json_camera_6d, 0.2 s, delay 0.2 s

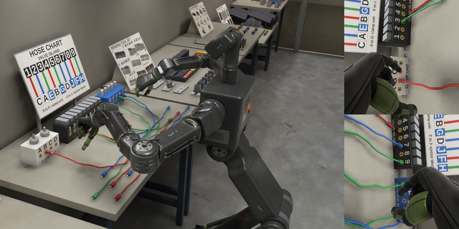R -160 -106 2126, -25 57 79, -91 14 -38, 13, tips 15 27 124, 15 67 125, 7 43 74, -10 41 66, -21 39 59. L -370 111 1655, -52 83 20, 36 43 -83, 50, tips 15 -3 124, 15 -92 125, 6 -43 74, -10 -40 66, -21 -40 59. Base. Camera 1804, 5 -90 -43
{"right": {"position": [-0.160, -0.106, 2.126], "rotation": [0.326, 0.812, -0.484, -0.913, 0.137, -0.385], "gripper": 0.013, "thumb": [0.015, 0.027, 0.124], "index": [0.015, 0.067, 0.125], "middle": [0.007, 0.043, 0.074], "ring": [-0.010, 0.041, 0.066], "little": [-0.021, 0.039, 0.059]}, "left": {"position": [-0.370, 0.111, 1.655], "rotation": [0.773, 0.361, 0.522, 0.358, 0.432, -0.828], "gripper": 0.050, "thumb": [0.015, -0.003, 0.124], "index": [0.015, -0.092, 0.125], "middle": [0.006, -0.043, 0.074], "ring": [-0.010, -0.040, 0.066], "little": [-0.021, -0.040, 0.059]}, "base": [0.000, 0.000, 0.000]}

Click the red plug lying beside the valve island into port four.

{"right": {"position": [-0.160, -0.106, 2.126], "rotation": [0.326, 0.812, -0.484, -0.913, 0.137, -0.385], "gripper": 0.013, "thumb": [0.015, 0.028, 0.124], "index": [0.015, 0.067, 0.125], "middle": [0.006, 0.043, 0.074], "ring": [-0.010, 0.040, 0.065], "little": [-0.021, 0.039, 0.059]}, "left": {"position": [-0.376, 0.093, 1.714], "rotation": [0.789, 0.438, 0.430, 0.208, 0.469, -0.858], "gripper": 0.024, "thumb": [0.015, -0.021, 0.124], "index": [0.015, -0.072, 0.125], "middle": [0.006, -0.043, 0.075], "ring": [-0.010, -0.040, 0.066], "little": [-0.021, -0.040, 0.059]}, "base": [0.000, 0.000, 0.000]}
